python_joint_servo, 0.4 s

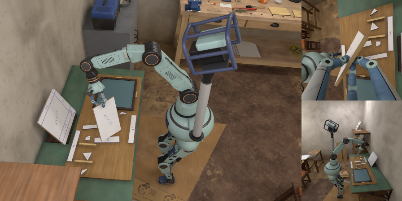R joints -5 30 74 23 86 38, 501 139 314, -27 37 -89, 72 -53 -44, 3, tips 0 -14 146, 5 5 146, -4 5 146. Torso joints 305. Base. Camera 246 1050 1443, -2 -65 -76, -100 -4 6
arm.servo_j([-0.080, 0.517, 1.298, 0.398, 1.500, 0.661])
arm.gripper.move(0.003)
arm.move_thumb(0.000, -0.014, 0.146)
arm.move_index(0.005, 0.005, 0.146)
arm.move_middle(-0.004, 0.005, 0.146)
torso.move(0.305)
base.move(0.000, 0.000, 0.000)

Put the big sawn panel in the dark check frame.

arm.servo_j([-0.098, 0.447, 1.319, 0.064, 1.626, 0.260])
arm.gripper.move(0.036)
arm.move_thumb(0.000, 0.014, 0.127)
arm.move_index(-0.026, -0.015, 0.114)
arm.move_middle(0.028, -0.016, 0.113)
